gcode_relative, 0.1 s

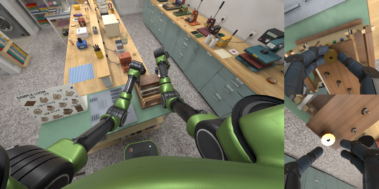R 700 -289 241, 23 7 -97, 43 89 17, 33, tips 0 -25 145, 12 25 147, -12 25 147. L 658 -74 224, -3 2 -100, 96 -27 -3, 17, tips 0 18 145, 12 -14 146, -12 -17 147. Base. Camera 103 -13 899, 51 -9 -85, -17 -99 0

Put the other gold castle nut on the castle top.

T1 G91 G1 X4.2 Y-1.6 Z1.9 A3.2 B-3.5 C-5.7 S32.6
T2 G91 G1 X0.0 Y0.0 Z0.0 A0.0 B0.0 C0.0 S2.1
